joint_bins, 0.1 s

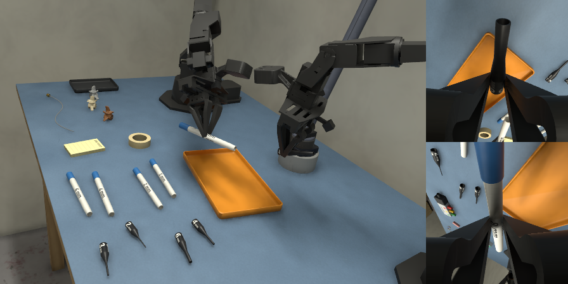R joints 60 10 105 18 27 -70, 293 -15 934, 19 61 -76, -85 -29 -45, 10. L joints 65 -5 110 1 63 -1, 210 139 955, 7 -19 -98, 91 41 -2, 13. Camera 719 596 1288, -53 -72 -45, -84 53 12

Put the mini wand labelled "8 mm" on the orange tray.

135 128 126 118 124 135 2 128 128 128 128 128 128 12
